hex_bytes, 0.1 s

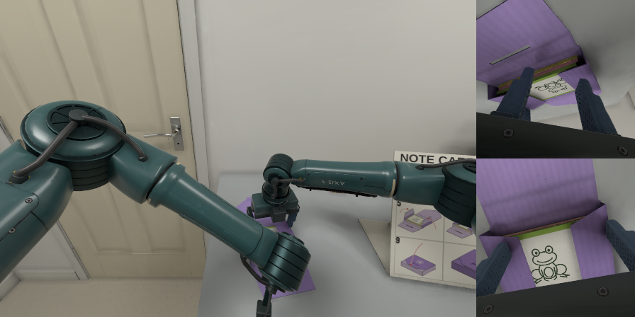R 94 420 407, 1 98 17, 99 -3 17, 108. L 68 415 307, 1 79 62, -87 -30 40, 48. Base. Camera 456, 0 45 90, 100 0 0

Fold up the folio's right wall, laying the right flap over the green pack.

8008008008008008000468247FD7CF80F87C6A48F8800800800
